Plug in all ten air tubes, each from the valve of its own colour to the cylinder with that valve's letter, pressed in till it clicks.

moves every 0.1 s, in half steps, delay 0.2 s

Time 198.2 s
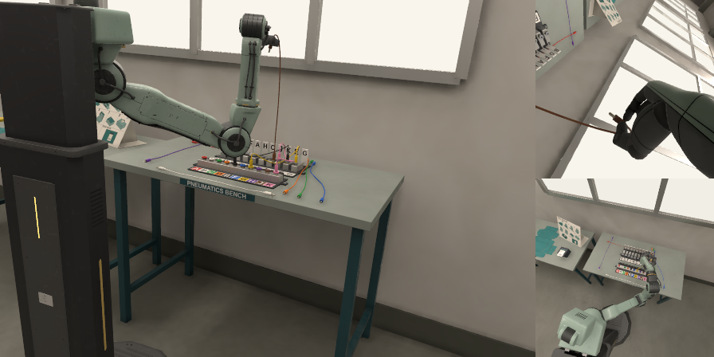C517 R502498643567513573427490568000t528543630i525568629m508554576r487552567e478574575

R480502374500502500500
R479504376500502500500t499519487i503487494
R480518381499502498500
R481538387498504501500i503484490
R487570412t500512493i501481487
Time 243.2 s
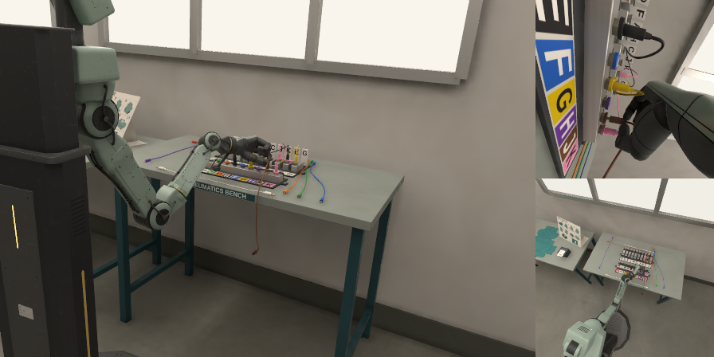C517 R510611662591536482526481595000t522542629i525568631m508552590r487549579e412641584

Rt501506496i501494496m500500498r500500499
Rt502515492i503486492m500499496r500500496
Rt503521488i504481488
R500506500m500500496r500500496
R500510500m500500496r500500497
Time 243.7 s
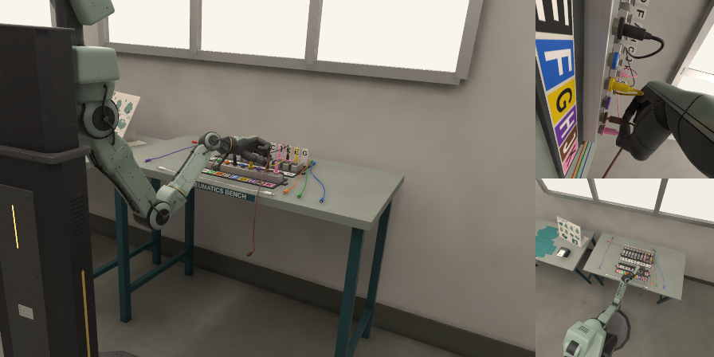C517 R511611662591536482526481595000t522545628i525564629m508552586r487549576e412641584

R500514500t503517491i503484490m500500496r500500497
R500516500t504519490i504482489m500500496r500501497
R502520499t504521488i504481487m500500496r500501497
R502524499i504480487m500500496r500501497
R502526499r500501497
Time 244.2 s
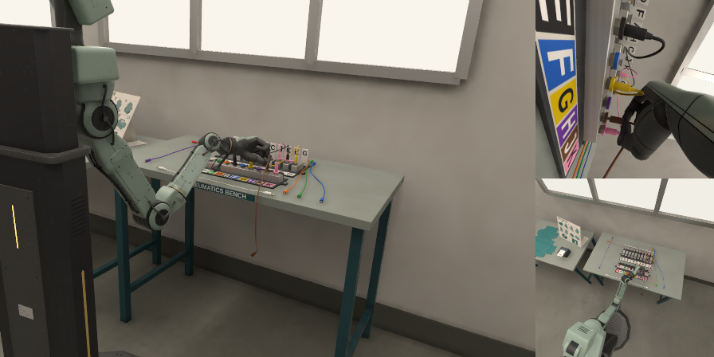C517 R510612662592536483526480595000t521546627i525564630m508552581r487549572e412642584

R502530499m500501498
R502534499
R503536498497500502500m500502498r500501499
R503540498
R503542498
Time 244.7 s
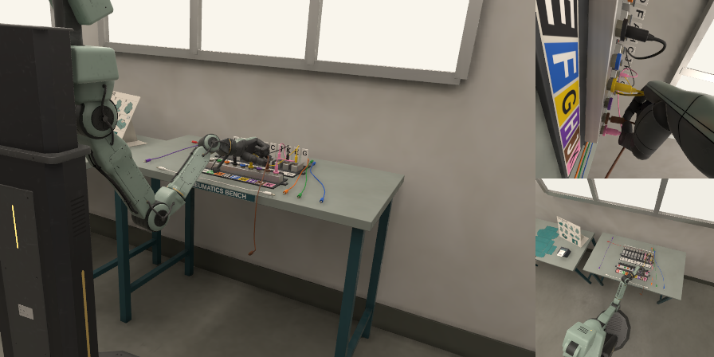C517 R510612662592536483526479594000t519548627i525565630m508553577r487551568e411642583

R503542498
hold
hold
hold
R502518499
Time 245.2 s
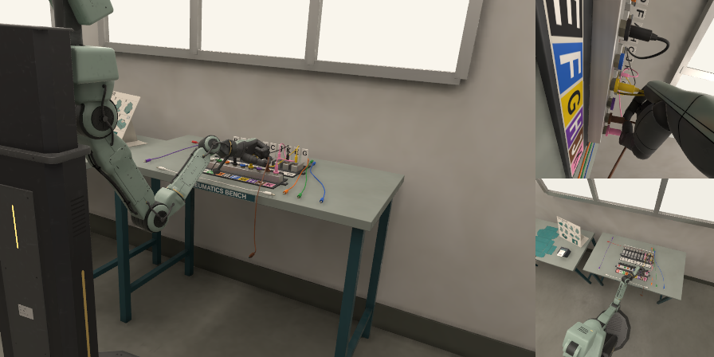C517 R510614662591537483526478594000t519548627i525566630m508554576r487551568e411643583

R502504499t507518489
R501502497t505512493i503485491m500499503r500499502
R499502498t503499499i500499497m500498509r500497507
Rt502489502i498510500m500499508r500499508
Rt502488502i498511500m500499509r500500508
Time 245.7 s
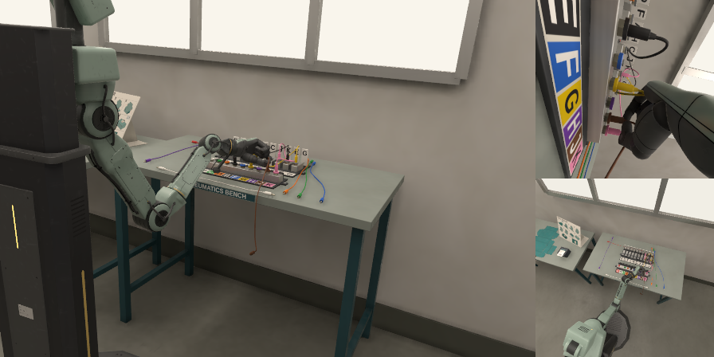C517 R511613661591537483526480595000t520547627i525566630m508553579r487550570e412642583

Rt502488502i499511501m500500506r500499506
Rt500496501i499504501m500499504
Ri500500501m500501502
Rt499500500i500499500
R491498501t500499500
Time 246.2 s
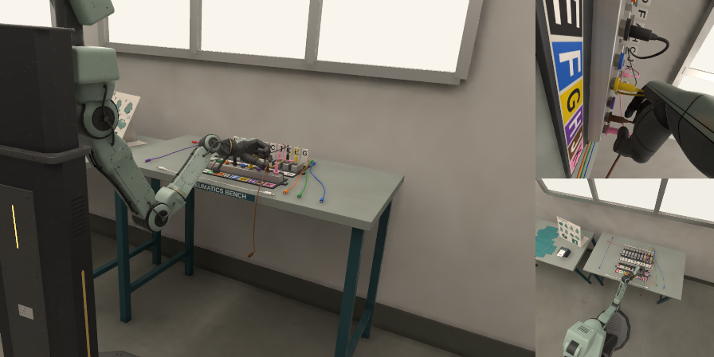C517 R510613661591537483526481595011t522535629i523578631m508552589r487548580e412642583

R483492504
R476482504i500501500
R472474505
R466468506
R460466508
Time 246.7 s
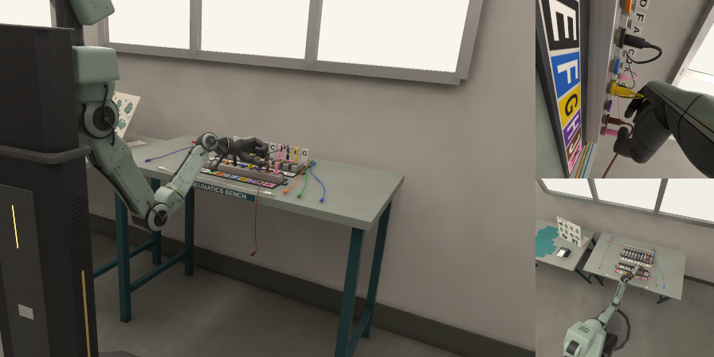C517 R506611662591537483526481595012t522534629i523578631m508553589r487548580e410642584

R457466508
R460470508
R476482504
R494494502
hold
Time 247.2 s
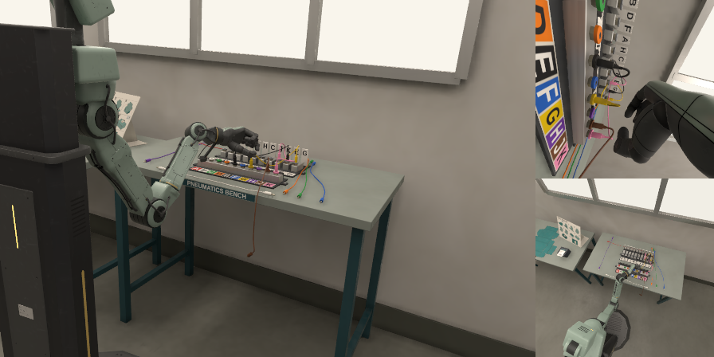C517 R495602664591537483526481595012t522534629i523578631m508553589r487548580e407641589

hold
hold
hold
hold
hold
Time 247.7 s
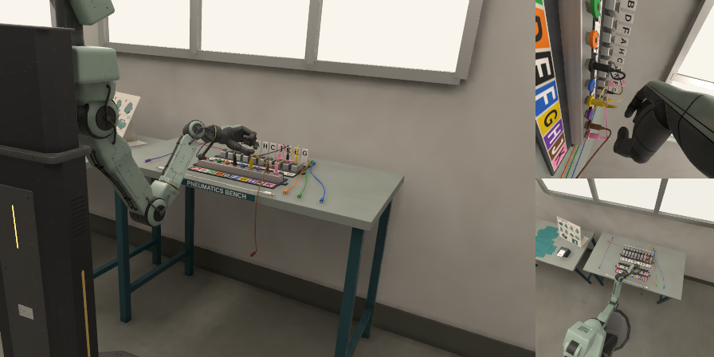C517 R495602664591537483526481595012t522534629i523578631m508553589r487548580e408641589

hold
hold
hold
hold
hold
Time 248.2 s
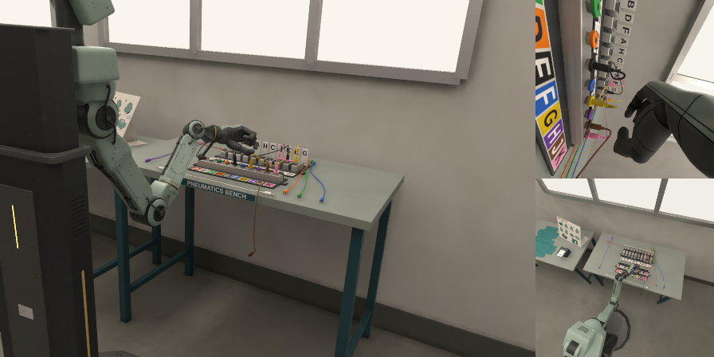C517 R495602664591537483526481595012t522534629i523578631m508553589r487548580e408641589

hold
hold
hold
hold
hold
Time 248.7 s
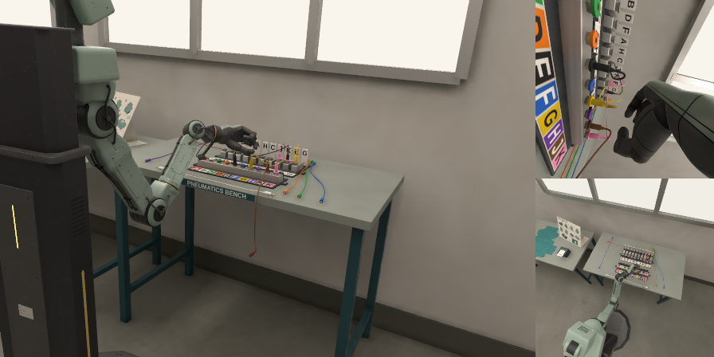C517 R495602664591537483526481595012t522534629i523578631m508553589r487548580e408641589

hold
hold
hold
hold
hold
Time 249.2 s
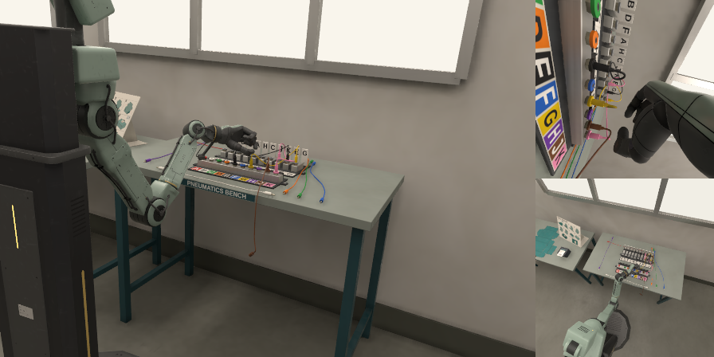C517 R495602664591537483526481595012t522534629i523578631m508553589r487548580e408641589

R496502483503494501500t500498500i499502500
R491504465505486504500
R488504457506482505500i500501500
R489504455509480506500
R488506450511478505500
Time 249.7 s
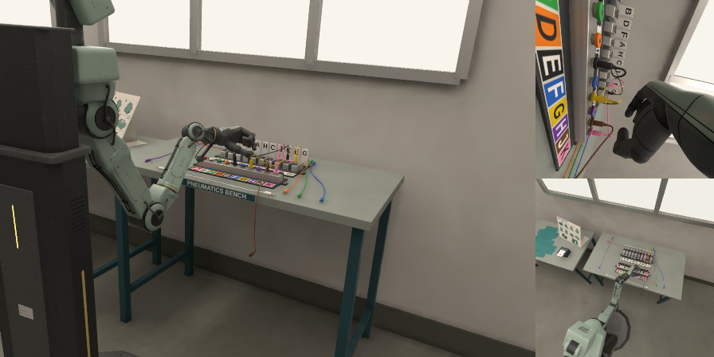C517 R494602659592539492518478596015t522533629i523580631m508553589r487548580e407644582

R487506446511478505500
R487508439509478506500
R487510431510478508500
R487512424512478507500
R487516420512480507500
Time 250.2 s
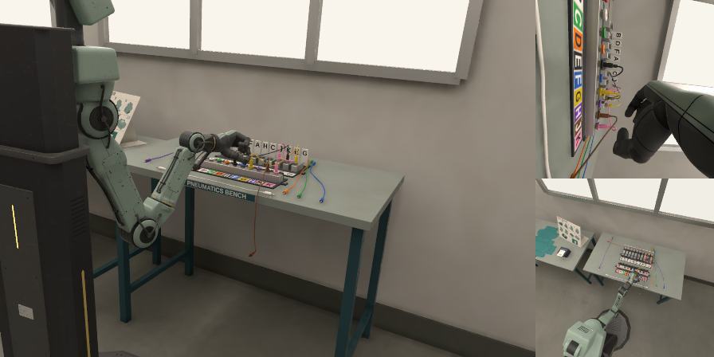C517 R489605643588544516498469595015t522533629i523580631m508553589r487548580e404651564

R486522415509482506500
R486526415507484507500
R485534418508486509500
R485542418507488507500
R485556418507490507500
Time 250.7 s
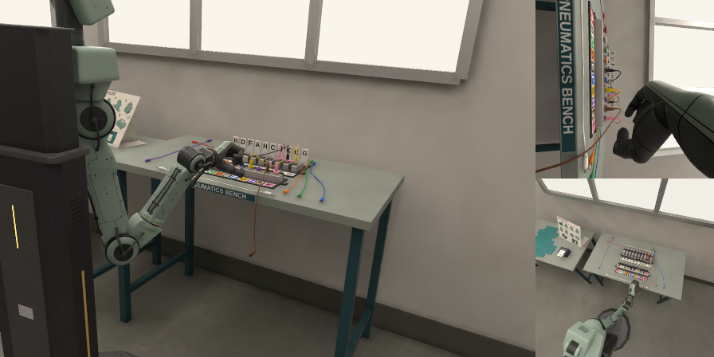C517 R485611621581546536484459590015t522533629i523580631m508553589r487548580e393655546

R488574421507490510500
R495592428507490510500
R502606443508490509500
R510614457511492509500
R514614471511492509500
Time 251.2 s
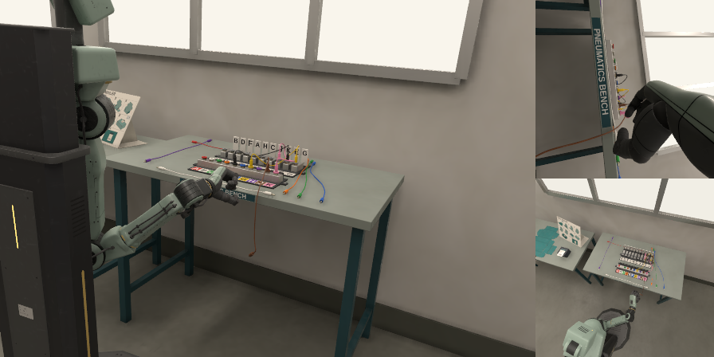C517 R481632602573548548477451584015t522533629i523580631m508553589r487548580e374656540

R514612481510492508500
R513606487512494504500
R510598493514498503500
R509588499514498503500
R509578503514498503500
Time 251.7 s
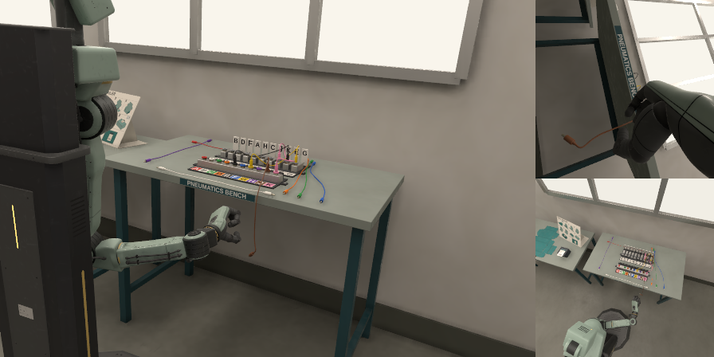C517 R485664597567543560474437574015t522533629i523580631m508553589r487548580e371655542

R513568508516500502500
R515556514514502500500
R517544518513502498500
R518536519512500499500
R516528520510500500500
